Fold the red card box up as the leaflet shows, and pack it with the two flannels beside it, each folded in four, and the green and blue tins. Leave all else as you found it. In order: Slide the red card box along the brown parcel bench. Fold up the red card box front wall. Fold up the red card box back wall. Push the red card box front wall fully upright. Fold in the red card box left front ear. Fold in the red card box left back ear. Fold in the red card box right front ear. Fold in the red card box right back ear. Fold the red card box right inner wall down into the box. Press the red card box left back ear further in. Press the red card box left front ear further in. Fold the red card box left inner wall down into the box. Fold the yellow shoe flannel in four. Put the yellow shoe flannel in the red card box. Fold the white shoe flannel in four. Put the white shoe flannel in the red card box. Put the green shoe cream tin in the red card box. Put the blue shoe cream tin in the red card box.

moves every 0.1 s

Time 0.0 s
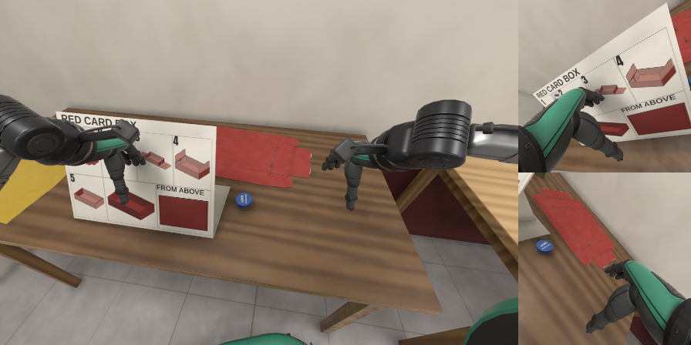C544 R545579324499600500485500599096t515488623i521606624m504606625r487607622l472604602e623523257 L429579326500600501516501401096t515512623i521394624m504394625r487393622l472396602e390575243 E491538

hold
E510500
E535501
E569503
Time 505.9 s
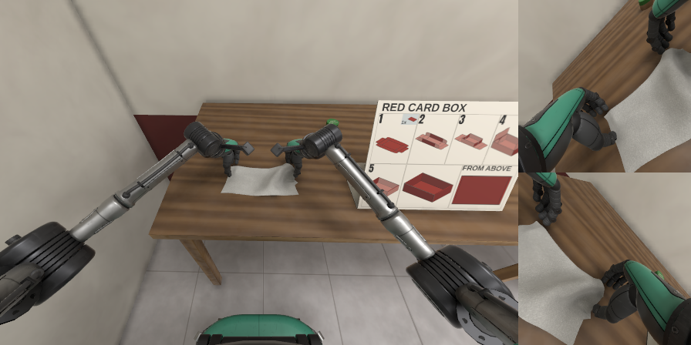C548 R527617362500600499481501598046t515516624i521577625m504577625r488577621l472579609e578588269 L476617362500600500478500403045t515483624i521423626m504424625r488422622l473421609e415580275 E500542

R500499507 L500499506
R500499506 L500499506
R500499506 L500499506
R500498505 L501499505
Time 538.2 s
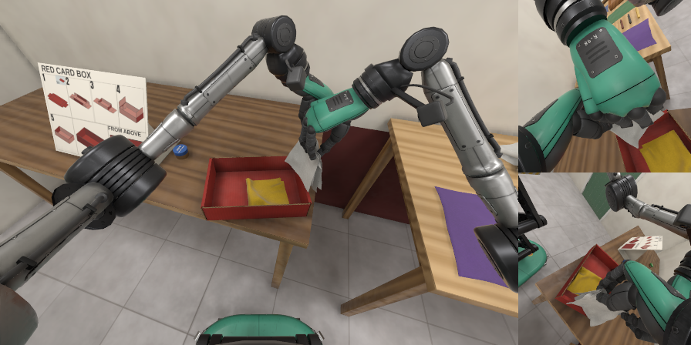C548 R532570329499599512400499495000t516539625i523553626m506551627r488547622l473549610e597570274 L533571349499600505401500487000t516461625i516447626m505449626r488453622l472451609e447555298 E500542

R540510502500500499500 L540511501e525485502
R534516501 L534516501e518486501
R526523501 L526522501e512490500
R516532500 L515531501e504498500
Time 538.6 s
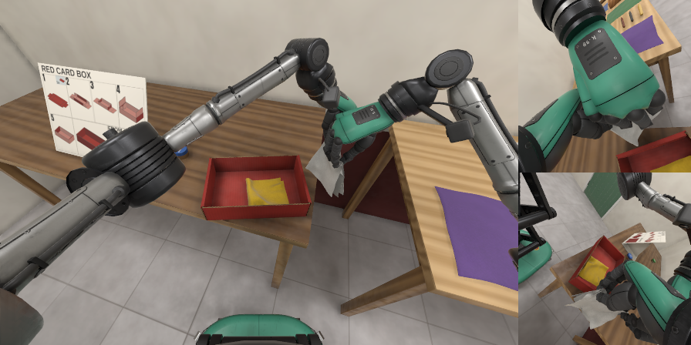C548 R546579330499599513400500495000t516539625i523553626m506551627r488547622l473549610e604571266 L546579350499600505401500487000t516461625i516447626m505449626r488453622l472451609e457549298 E500542

R507536500 L506536501e497502500
R498531500 L497531501e491504500
R490522499 L489522500e484503501
R481513498500499500500 L481513499e477504501
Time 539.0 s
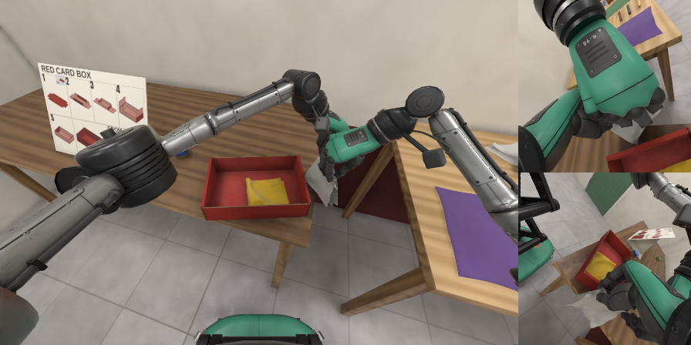C548 R544591329499599512400500495000t516539625i523553626m506551627r488547622l473549610e604574260 L544592350499600505401500487000t516461625i516447626m505449626r488453622l472451609e453550298 E500542

R474506498 L474507498
R470502498 L470502498
R470501498 L471501498
R481500499 L482500499
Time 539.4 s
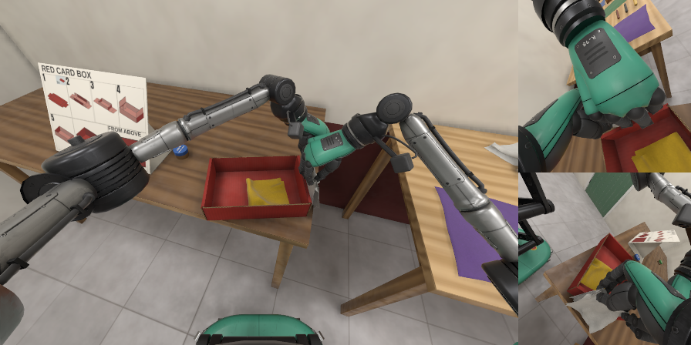C548 R532593329499599512400500495000t516539625i523553626m506551627r488547622l473549610e599577264 L532593349500600505401500486000t516461625i516447626m505449626r488453622l472451609e442553298 E500542

L494500500
L500500500
hold
hold
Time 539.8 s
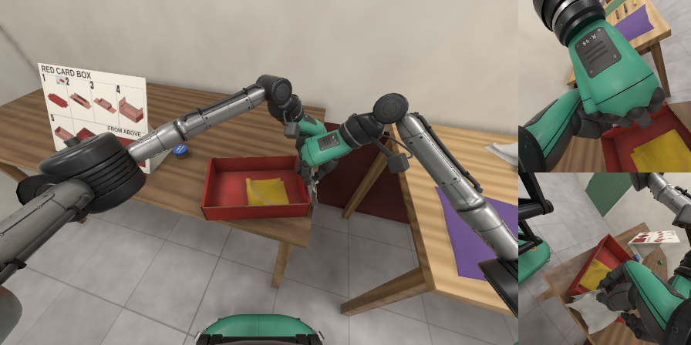C548 R531592329499599512400500495000t516539625i523553626m506551627r488547622l473549610e598577265 L532593349500600505401500487000t516461625i516447626m505449626r488453622l472451609e440553298 E500542

hold
hold
hold
hold
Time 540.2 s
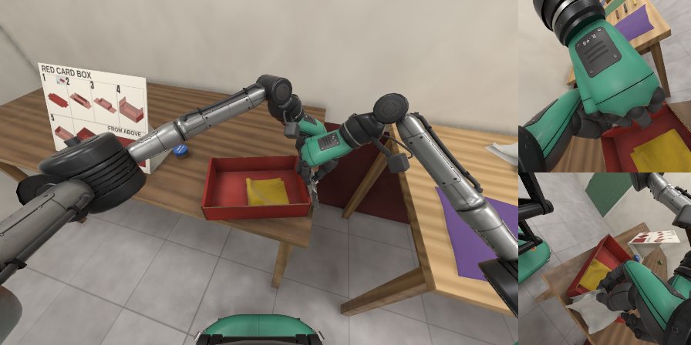C548 R532592329499599512400500495000t516539625i523553626m506551627r488547622l473549610e599577265 L532593349500600505401500487000t516461625i516447626m505449626r488453622l472451609e440553298 E500542

hold
hold
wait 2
R495503500 L495503500
R490507501 L490506501
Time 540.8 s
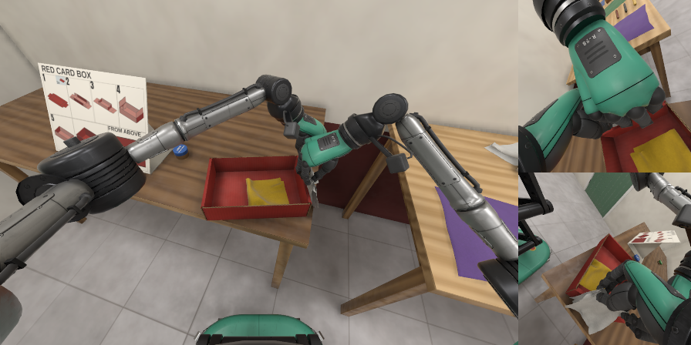C548 R531593329499599512400500495000t516539625i523553626m506551627r488547622l473549610e598578265 L531593349499600505401500487000t516461625i516447626m505449626r488453622l472451609e439553298 E500542

R487509501 L487509502
R486509501 L486509502
R485510501 L485510501
R484511500 L484512500
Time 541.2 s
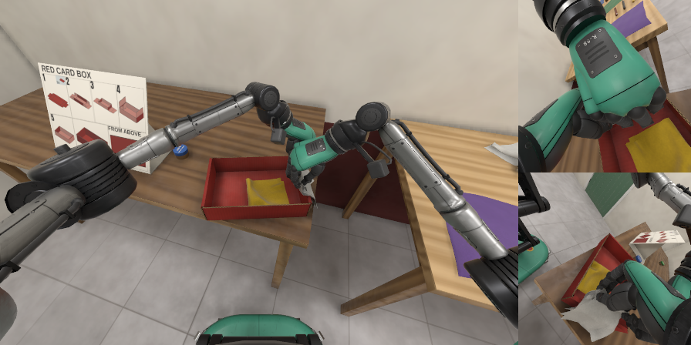C548 R525597330499599512400500495000t516539625i523553626m506551627r488547622l473549610e595580266 L525597350500600505401500487000t516461625i516447626m505449626r488453622l472451609e435556297 E500542

R483512500 L483513500
R482514499 L482513500
R482515499 L482514500
R482515499 L482515499e485504495
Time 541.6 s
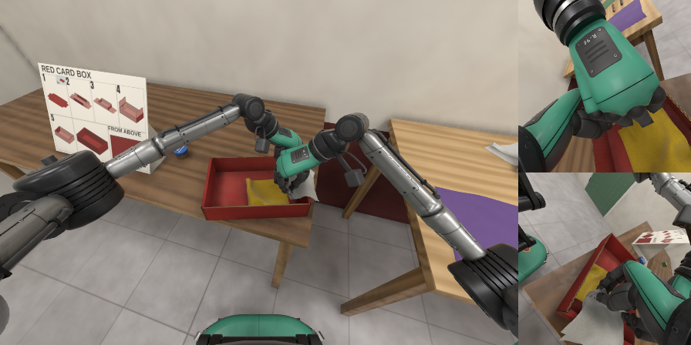C548 R517603330499599512400500495000t516539625i523553626m506551627r488547622l473549610e591582267 L518604350499600505401500487000t516461625i516447626m505449626r488453622l472451609e429559295 E500542

R482515498 L482515499
R481514498 L481515499
R481513498501500500500 L481513499
R481512498 L481512499
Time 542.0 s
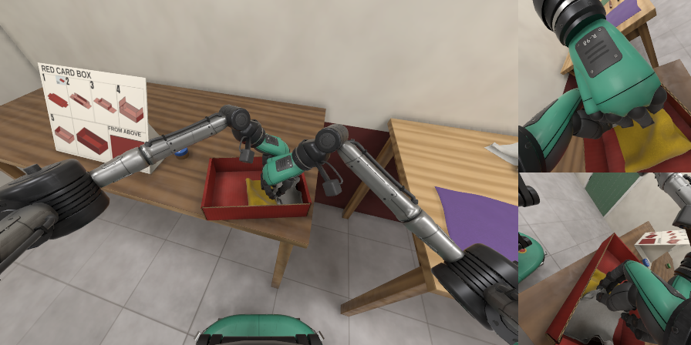C548 R509609329500599512400500495000t516539625i523553626m506551627r488547622l473549610e586585268 L510610349499600505401500487000t516461625i516447626m505449626r488453622l472451609e423561292 E500542

R482511498 L481512498
R482510498 L482510498
R483508498 L483508498
R484505498 L484505499
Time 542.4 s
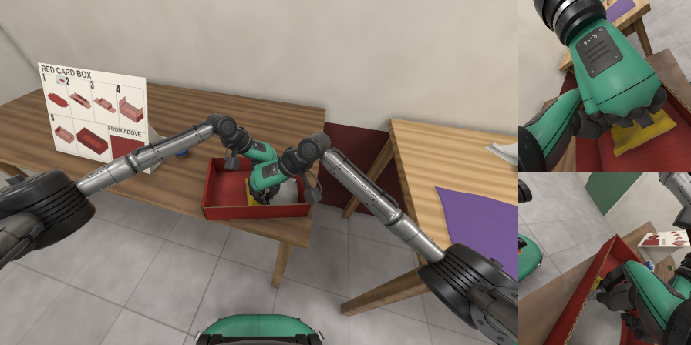C548 R501614329500599512400500495000t516539625i523553626m506551627r488547622l473549610e581587269 L502614349499600505401500487000t516461625i516447626m505449626r488453622l472451609e417563289 E500542

R485503498 L485503499
R487502498 L487502499
R492500499 L492501499
hold
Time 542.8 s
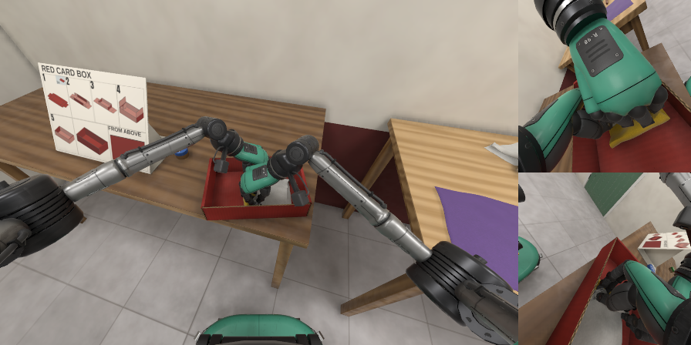C548 R496615328500599512400500495000t516539625i523553626m506551627r488547622l473549610e578588270 L496616348499600505401500487000t516461625i516447626m505449626r488453622l472451609e413564287 E500542

hold
hold
Rt501524490i497489495m499492495r499502500l499502500 Lt502476490i503515494m500506496r499498500l499498500
Rt500508496i498500498m498504498r500508500l498511501 Lt501492496i504503498m499496499r499489501l498490501
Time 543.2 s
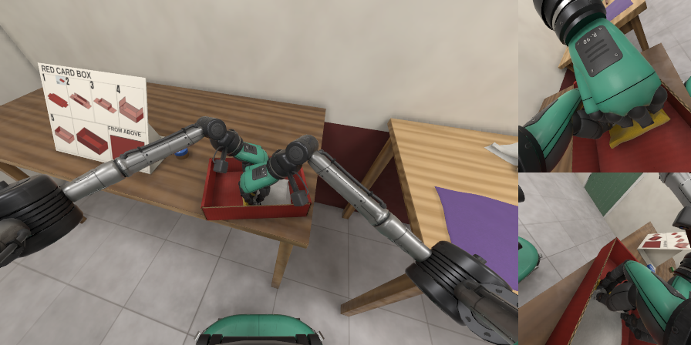C548 R496615328500599512400500495000t516539625i523553626m506551627r488547622l473549610e578588270 L496616348499600505401500487000t516461625i517447626m505449626r488453622l472451609e413564287 E500542

Rt499490499i499513499m498515498r499517500l498517501 Lt499510499i503488500m499484499r499477502l499483501
Rt499482500i499516500m499521501r500518500l500518500 Lt498517500i502484500m500486500r500483500l500482500
Rt499480501i499516500m500514499r501512500l501510499 Lt498519501i501482499m500485500r501492499l501489499
R500500500t500490500i499507500m500506499r501510500l501507499 Lt499510500i501491499m500492500r501494498l501492499
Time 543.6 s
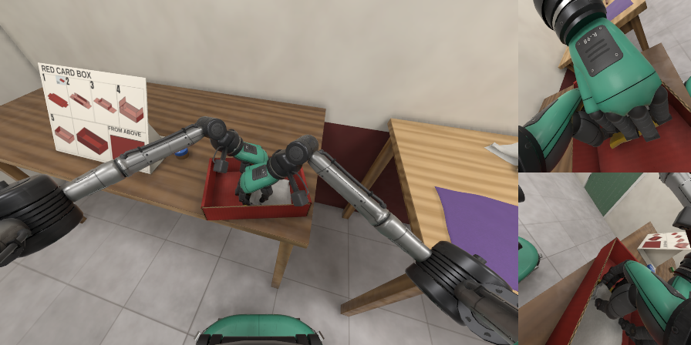C548 R496615328500599512400500495031t515525624i521570625m504571627r487566622l472569610e578588270 L496616348499600505401500487028t515475624i521431626m504433625r487433622l471431610e413564287 E500542

Rl501505499 Lt500503500m500496500
Ll501497500
Li500501500r500499500
Rl500501500
L499500500
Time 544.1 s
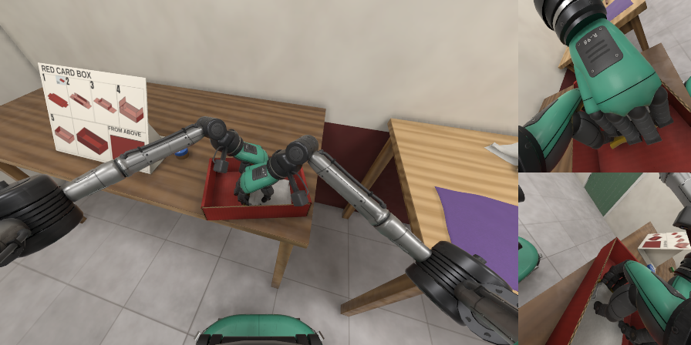C548 R496615328500599512400500495035t515522624i521572625m504571625r488572622l472573609e578588270 L496616348499600505401500487035t515478624i521429625m504428625r488428621l472426609e413564287 E500542

R498500499 L497500500
R496500499 L496499500
R495500500 L496499499
R496499500 L496499499
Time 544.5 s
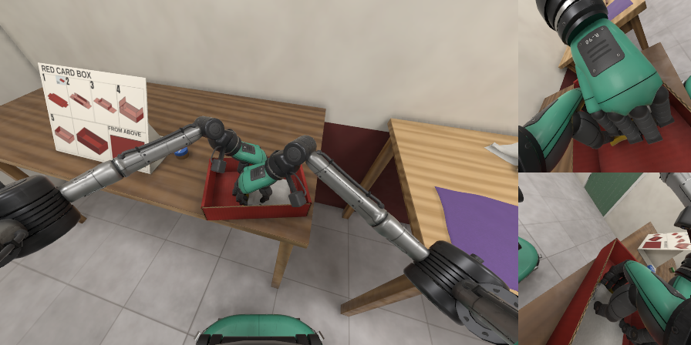C548 R495615328500599512400500495035t515522624i521572625m504571625r488572622l472574609e577588270 L495615348499600505401500487035t515478624i521429625m504428625r488428621l473426609e412563286 E500542

R496498500 L496499499
R496498499 L496499500
R497498499 L497498500
R498496500 L498496500
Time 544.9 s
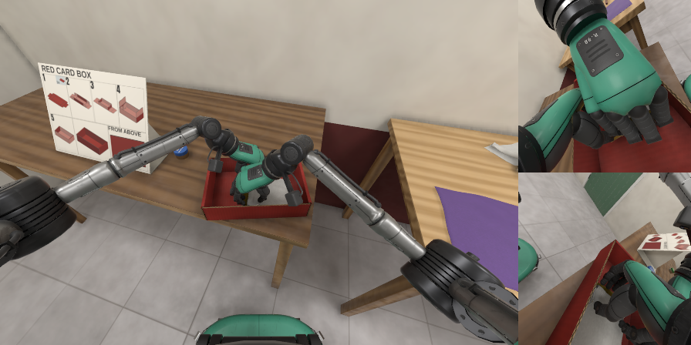C548 R493615328500599512400500495035t515522624i521572625m504571625r488572622l472574609e576588271 L493615348499600505401500487035t515478624i521429625m504428625r488428621l473426609e411563286 E500542

R499493500 L499493500
R499489500 L499489500
R500484500 L500484500
R500480500 L500480500e496490503
